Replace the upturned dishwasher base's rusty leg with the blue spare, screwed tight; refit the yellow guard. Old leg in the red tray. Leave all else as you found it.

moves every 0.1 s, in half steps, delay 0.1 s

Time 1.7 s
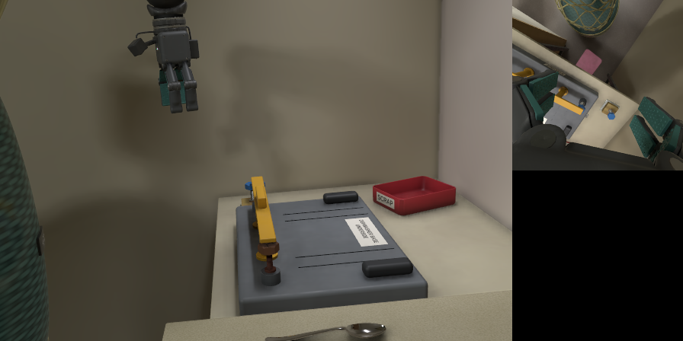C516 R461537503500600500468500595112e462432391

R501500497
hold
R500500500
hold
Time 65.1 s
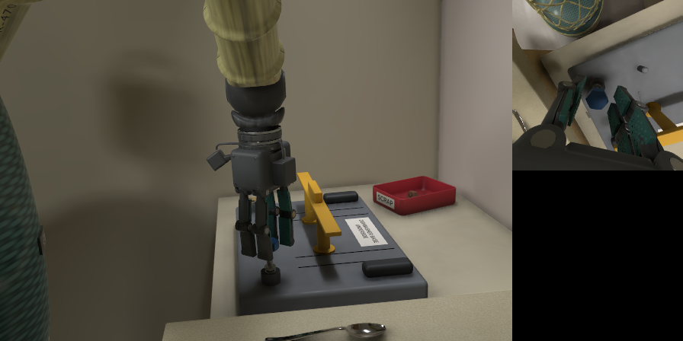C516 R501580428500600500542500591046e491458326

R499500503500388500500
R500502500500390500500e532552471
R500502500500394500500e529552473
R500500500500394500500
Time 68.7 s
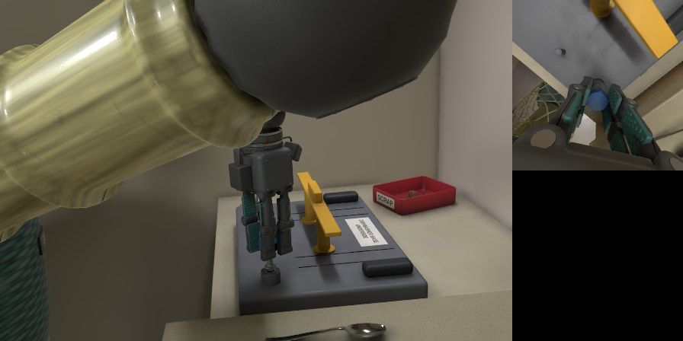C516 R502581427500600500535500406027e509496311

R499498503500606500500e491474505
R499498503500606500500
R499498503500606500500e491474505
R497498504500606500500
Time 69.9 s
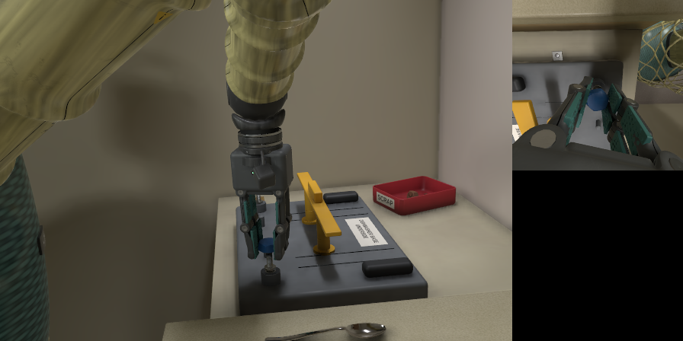C516 R501581427500600500411500545027e501476317

R500496504500606500500e478460519
R500496504500606500500
R500496504500606500500e477456524
R500496504500608500500e476454527
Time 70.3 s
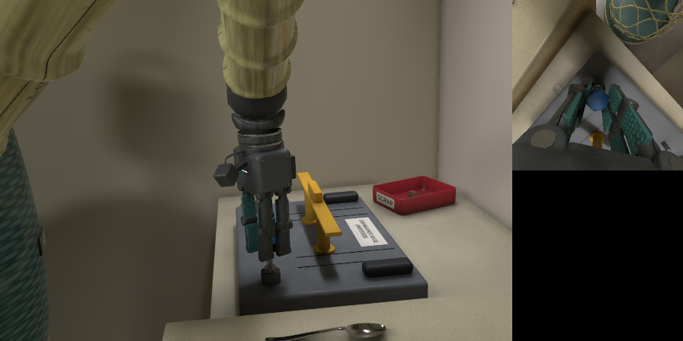C516 R501581427500600500470500595027e496467321

R500496504500610500500e471450530
R500496504500612500500e464446535
R499496503500608500500e463446536
R499496503500596500500e465450537
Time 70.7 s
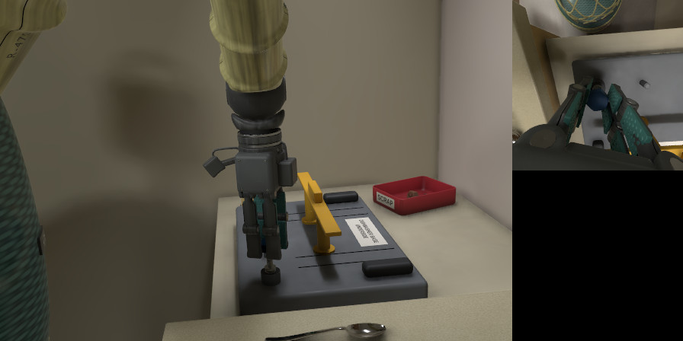C516 R501581428500600500550500587027e489456328

R499496503500576500519
R499496503500542500500
hold
R500500500500502500500
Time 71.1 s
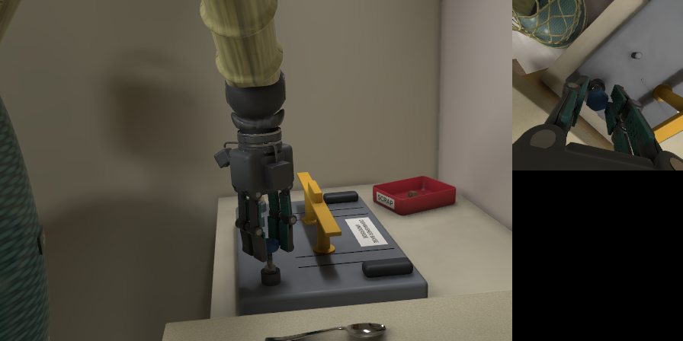C516 R501580428500600500583500556046e485450333

Re503506496
hold
hold
hold
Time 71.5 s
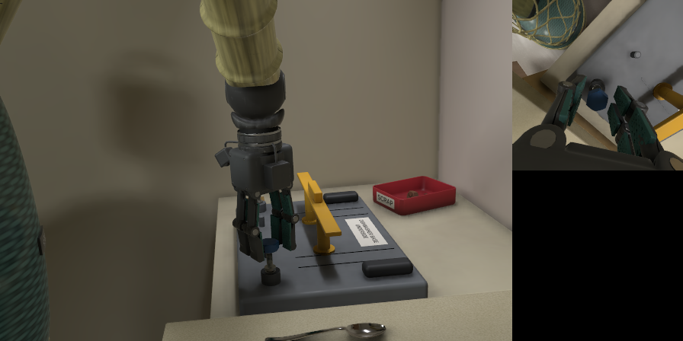C516 R501580428500600500583500555046e485450333

R500500500500482500500
R500500500500462500500
R500500500500432500500e529538470
R500500500500404500500
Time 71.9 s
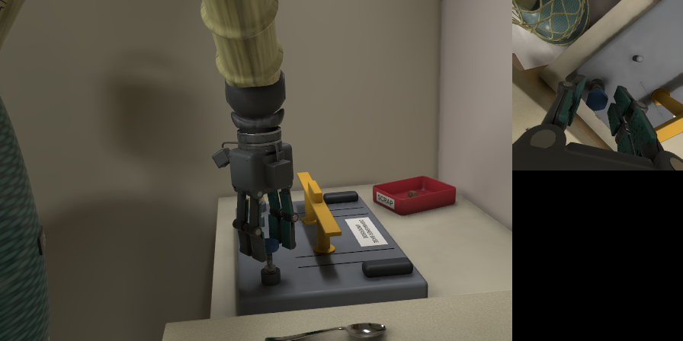C516 R501580428500600500570500571046e488455329

R502500499500390500500e538556461
R500500500500388500500e537558464
R498500501500388500500e533554468
R500502500500390500500e527550474
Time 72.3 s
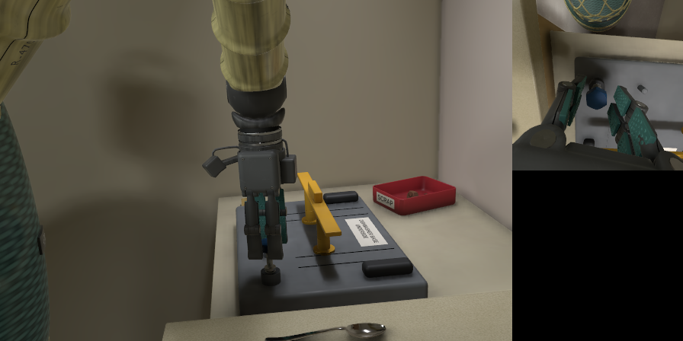C516 R501580428500600500496500600046e496466321

R500500500500392500500e524546478
R500500500500394500500e524544480
R499500503500394500500
R498502501500394500500e519540485
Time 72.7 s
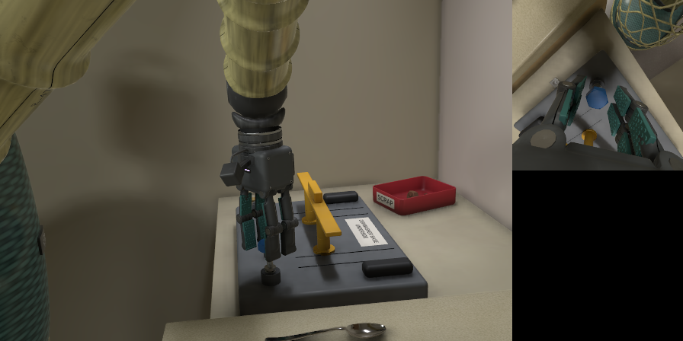C516 R502580428500600500418500558046e501476317

R500500500500396500500
R500500500500394500500e517538486
R501500502500394500500
R500502500500394500500e515536490
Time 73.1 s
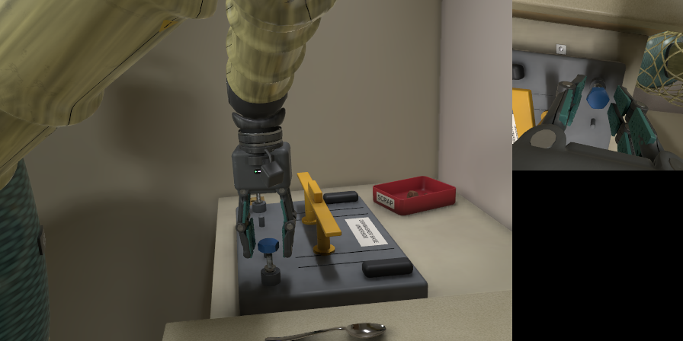C516 R502580428500600500400500492046e505483314

R500500500500394500500
R498500501500396500500e513532491
R498500501500394500500
R501502502500394500500e512532493
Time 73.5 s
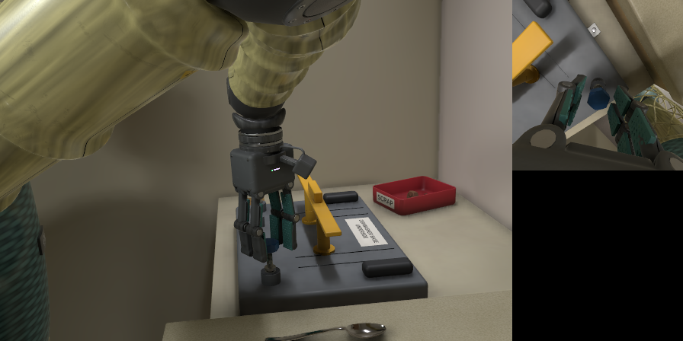C516 R502581428500600500435500424046e507490312

R500500500500394500500
R500500500500394500500e511530494
R500500500500394500500
R500500500500394500500e508526493
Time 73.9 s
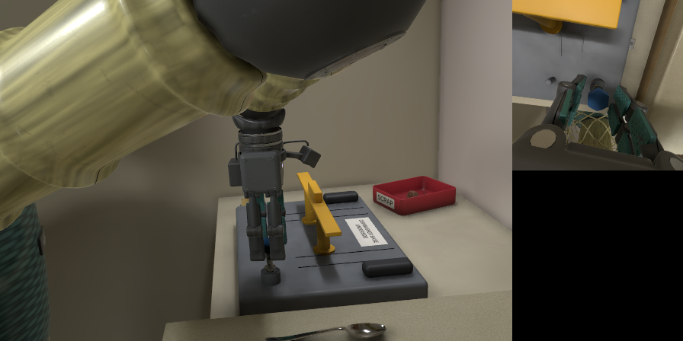C516 R502581428500600500510500401046e510496311

R498500501500394500500
R498500501500394500500e509526495
R501500502500400500500
R501500502500426500500
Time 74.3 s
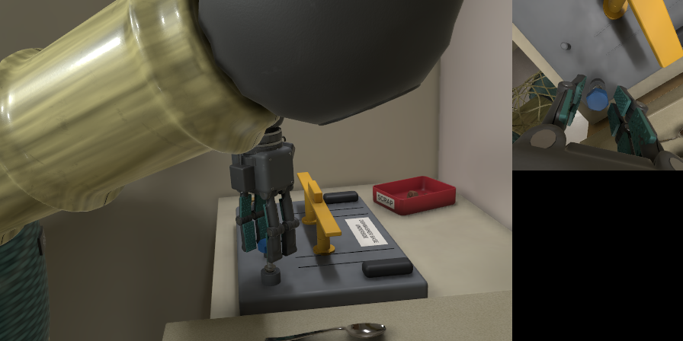C516 R502581428500600500583500444046e511501310

R500500500500452500500e504514498
R498500501500478500500
hold
hold
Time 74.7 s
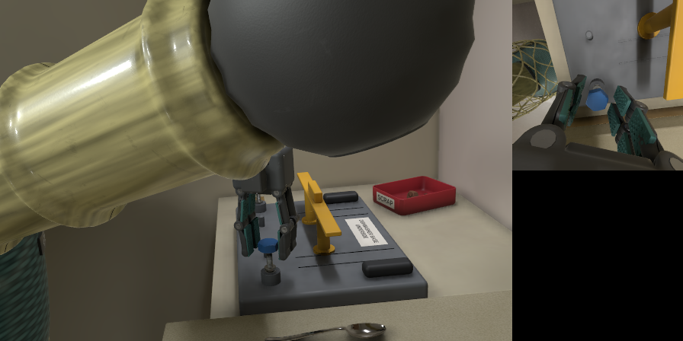C516 R502581428500600500593500464046e512503310

R500500500500500500460
R500500500500500500460
R500500500500500500460
hold
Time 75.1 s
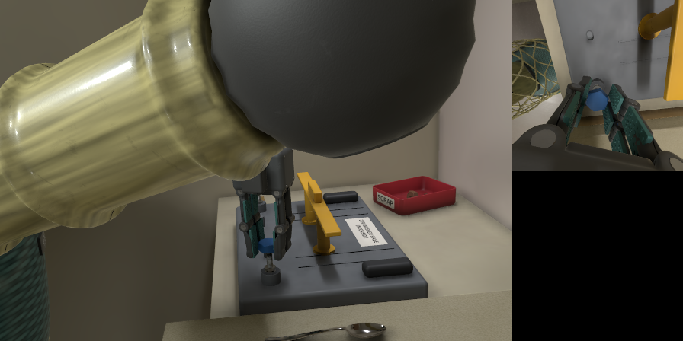C516 R502581428500600500593500464027e512503310

R500500500500504500500
R500500500500518500500
R500500500500538500500
R500500500500568500500e496486502
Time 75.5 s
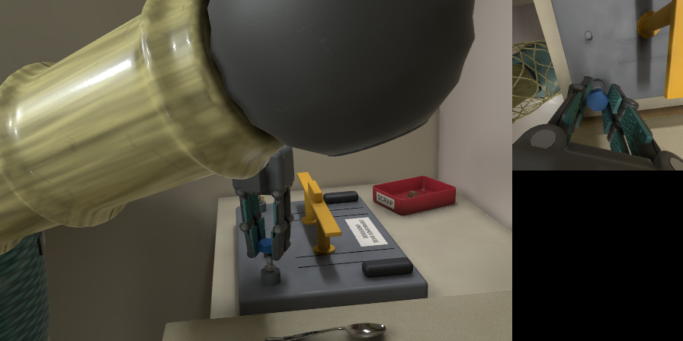C516 R502581428500600500589500455027e511502310

R500500500500594500500
R500500500500604500500e493478504
R498498501500606500500
R498498501500606500500e491478505
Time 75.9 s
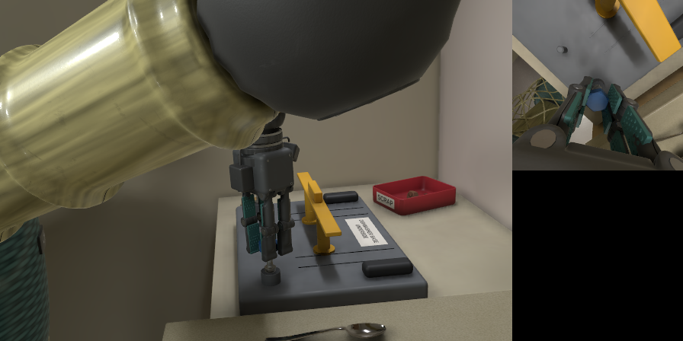C516 R502581427500600500531500405027e510497310

R498498501500606500500
R499498503500608500500e492476507
R497498504500606500500
R497498504500606500500e490472507
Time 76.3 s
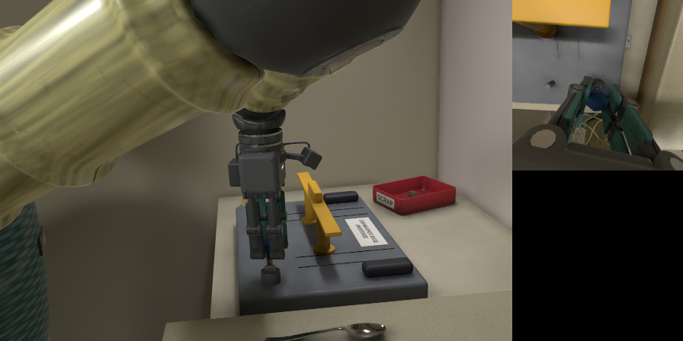C516 R502581427500600500454500411027e508491312

R497498504500606500500
R497498504500606500500e489472508
R497498504500608500500
R498498505500606500500e488468511
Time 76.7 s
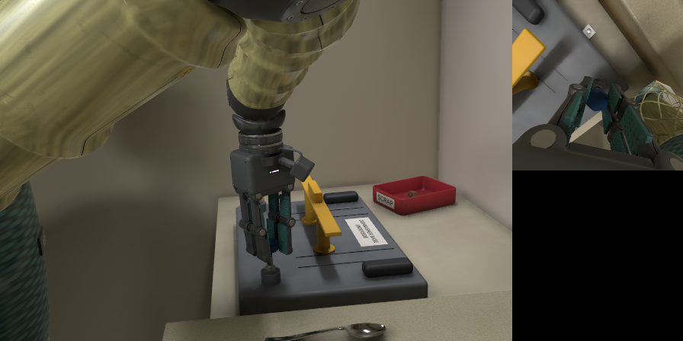C516 R502581427500600500404500472027e505485314

R498498505500606500500
R498498505500606500500e486466512
R498498505500604500500
R500498504500606500500e484464516
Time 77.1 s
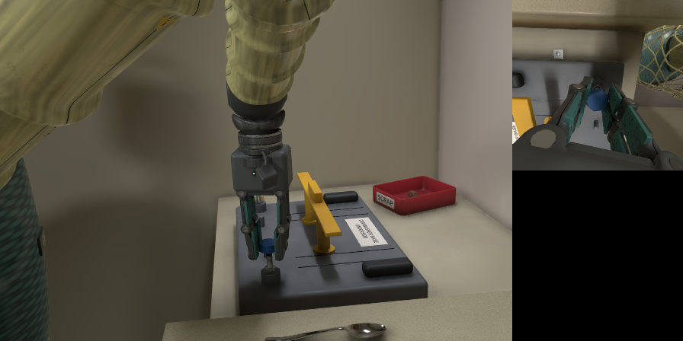C516 R501581427500600500408500540027e502477316

R500496504500606500500
R500496504500606500500e481460519
R500496504500606500500
R500496504500608500500e477456524
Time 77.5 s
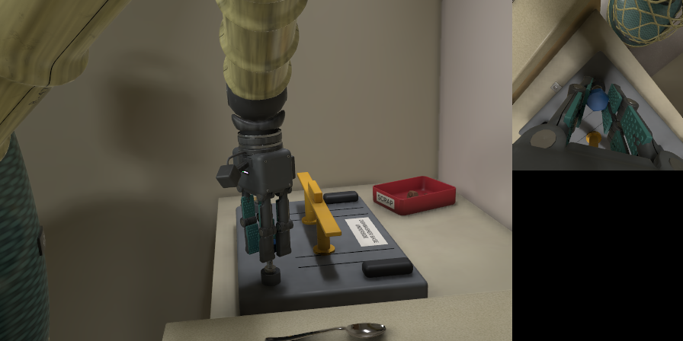C516 R501581427500600500464500593027e497469320

R500496504500610500500
R500496504500610500500e469450531
R499496503500610500500e466450534
R501496502500604500500e464450535
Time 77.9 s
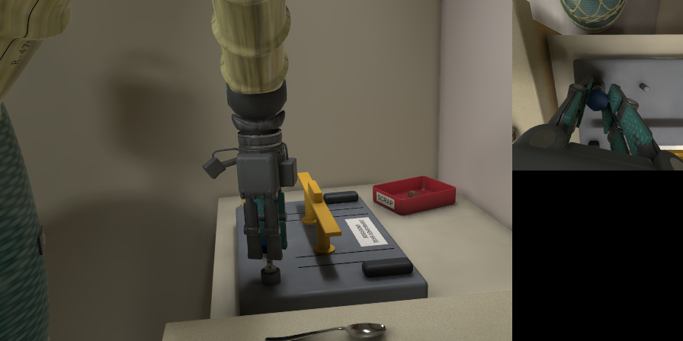C516 R501581428500600500544500590027e491458327

R501496502499580498500
R501496502500550500519e481474519
R500496500500522500500
R500498500
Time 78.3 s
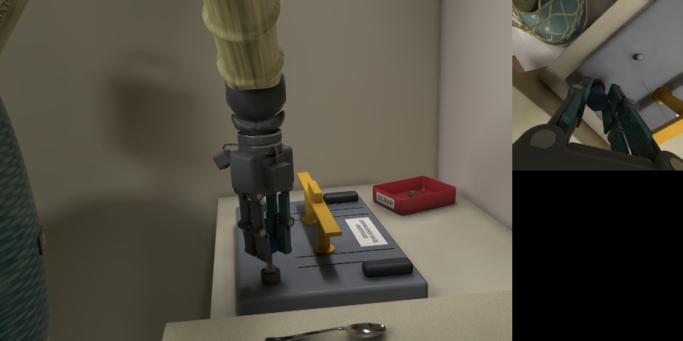C516 R502580428500600501583500556047e487452331

hold
hold
hold
hold
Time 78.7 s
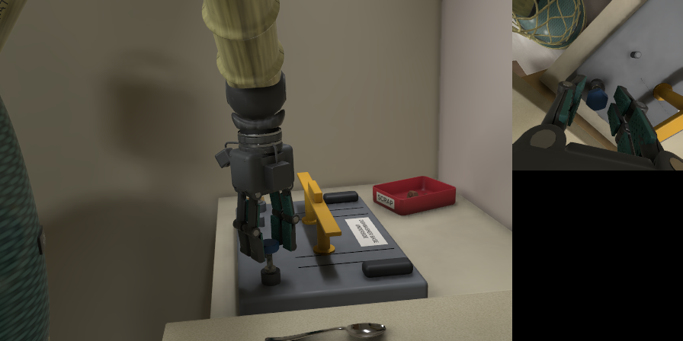C516 R502581428500600500583500556046e487452332

R498500501500486500500
R498500501500466500500e515520485
R500500500500432500500e528538471
R502500499500402500500e535552463
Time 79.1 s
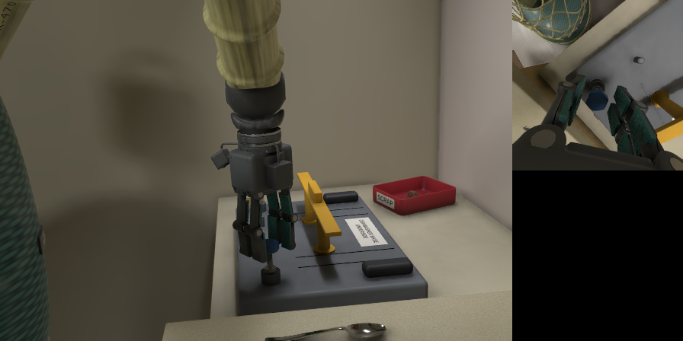C516 R501580428500600500556500583046e490456328

R500500500500392500500e535556463
R498500501500390500500e533554468
R500500500500390500500e530550472
R500502500500394500500e528546476
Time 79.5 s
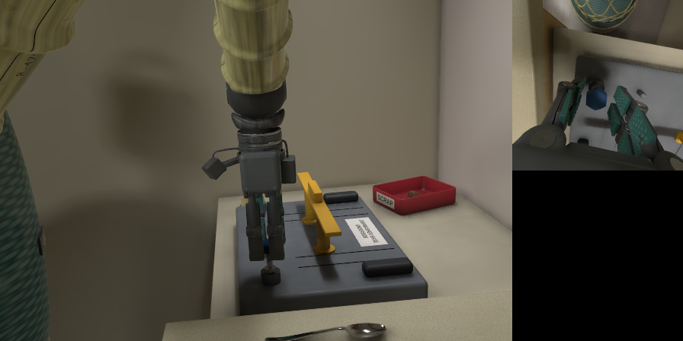C516 R502580428500600500478500598046e497467321

R500502500500394500500e525546479
R500500500500394500500
R500500500500394500500e520540482
R498500501500394500500
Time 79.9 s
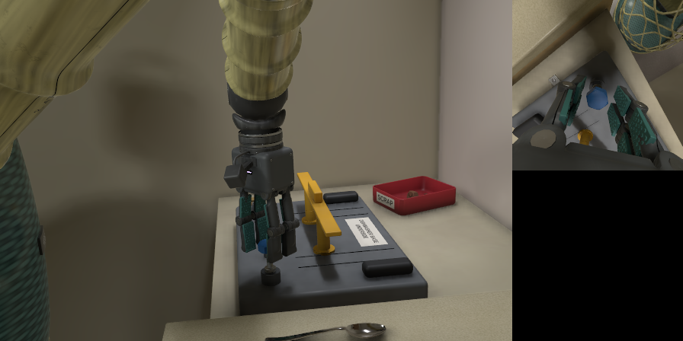C516 R501581428500600500415500553046e501476317

R501500502500394500500e519540485
R500500500500394500500
R500502500500394500500e516536487
R498500501500394500500
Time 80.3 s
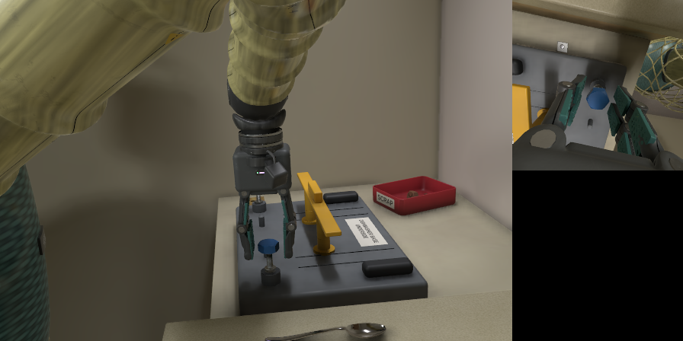C516 R502581428500600500403500476046e505484314

R498500501500394500500e514534488
R500500500500394500500
R500502500500394500500e511530492
R501500502500394500500
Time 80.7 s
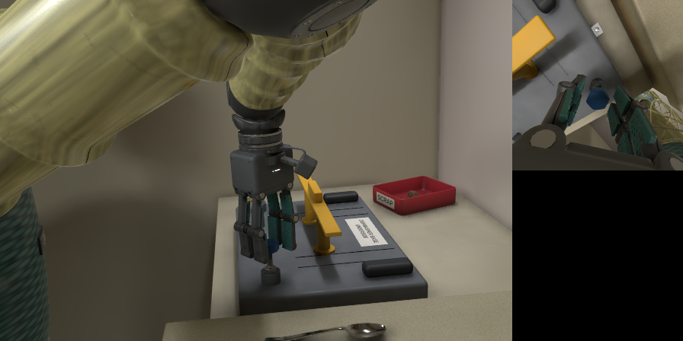C516 R502581427500600500441500419046e508491312

R500500500500394500500e511530492
R498500501500394500500
R500502500500394500500e510528493
R501500502500392500500
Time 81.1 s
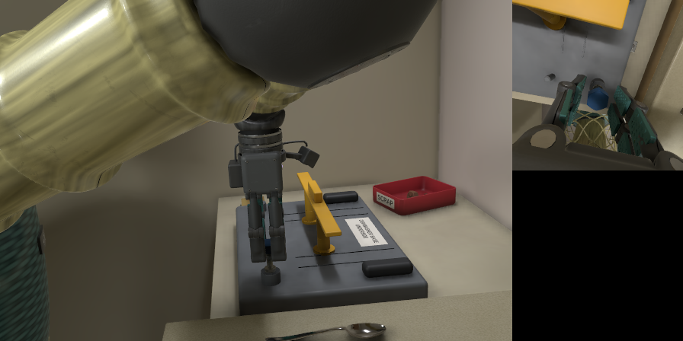C516 R502581427500600500526500403046e510497311

R500500500500394500500e508528493
R498500501500396500500
R498502501501400502500e507524496
R500500500500424500500
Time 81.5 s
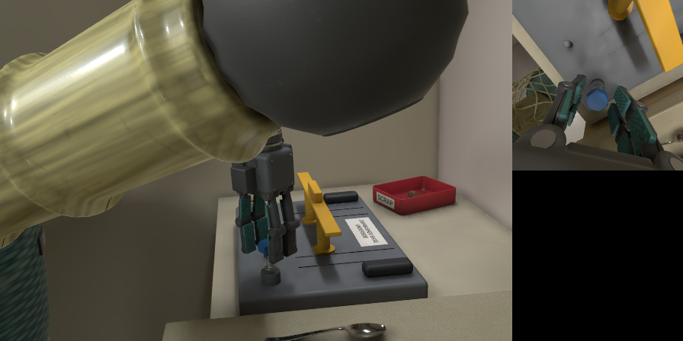C516 R502581428500600500581500442046e511502310

R500500500500450500500
R498498501500474500500
hold
hold
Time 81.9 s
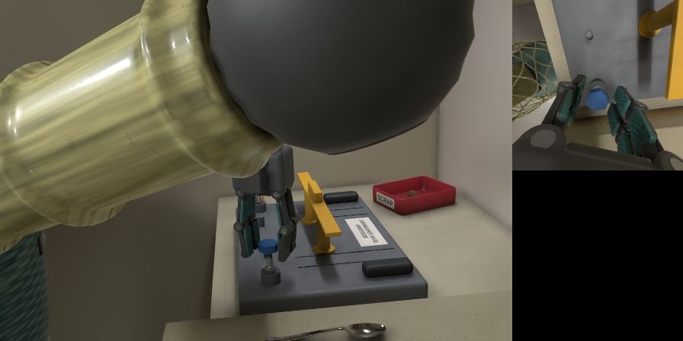C516 R502581427500600500593500462046e512503309

R500500500500500500460
R500500500500500500460
R501500502500500500460
R501500502500500500472
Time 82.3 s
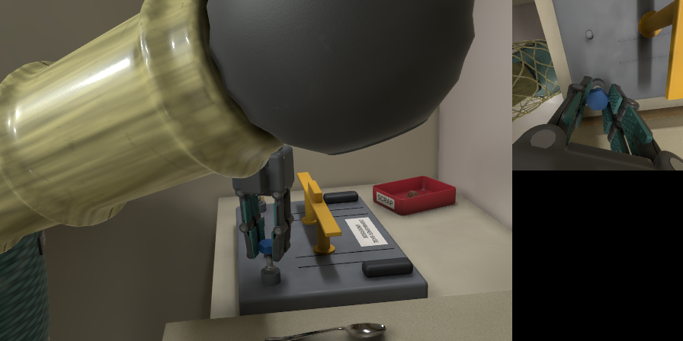C516 R502581427500600500593500463027e512503309

R501500502500502500500
R501500502500514500500e502504499
R501500502500532500500
R501500502500560500500
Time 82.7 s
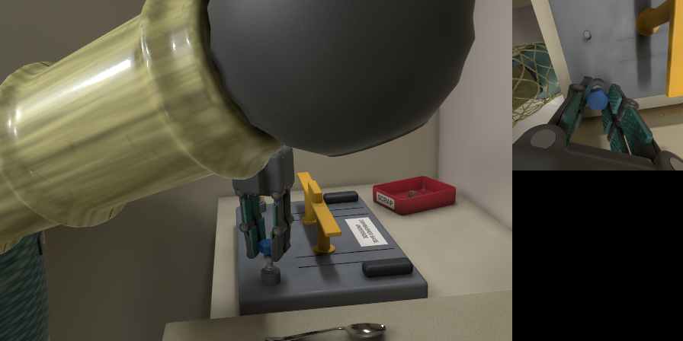C516 R502581427500600500588500452027e512503309

R501500502500586500500e495482503
R501500502500602500500
R501500502500608500500e493480504
R499500503500608500500
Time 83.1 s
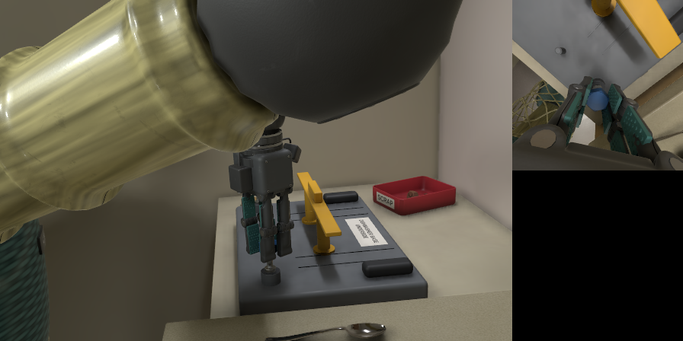C516 R502581427500600500536500407027e510498310

R499500503500606500500e492476507
R499498503500606500500
R499498503500606500500e491476505
R499498503500608500500
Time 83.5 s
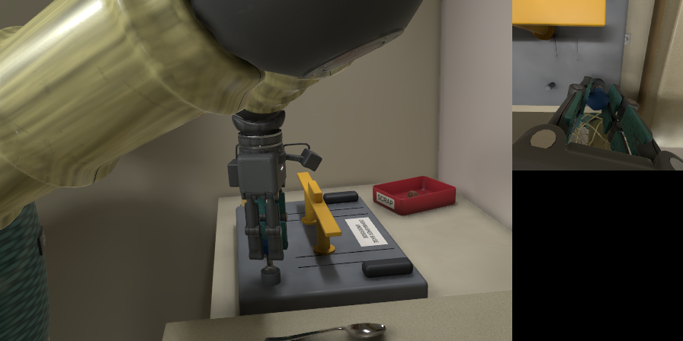C516 R502581427500600500458500409027e508493312

R499498503500606500500e490474507
R499498503500606500500
R499498503500606500500e489470508
R499498503500606500500
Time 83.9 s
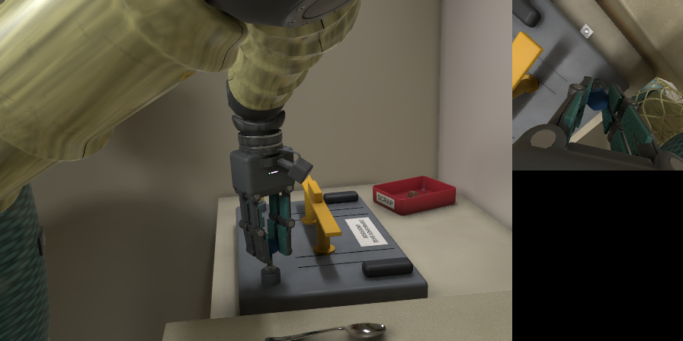C516 R502581427500600500403500476027e506486313

R499498503500606500500e489470508
R499498503500606500500
R499498503500608500500e485466510
R499498503500608500500
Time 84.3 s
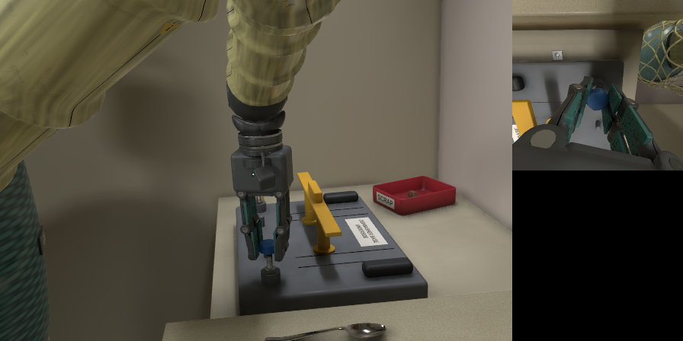C516 R502581427500600500416500553027e503479316

R499498503500606500500e483462514
R499498503500604500500
R499498503500606500500e478458519
R499496503500608500500e476460520
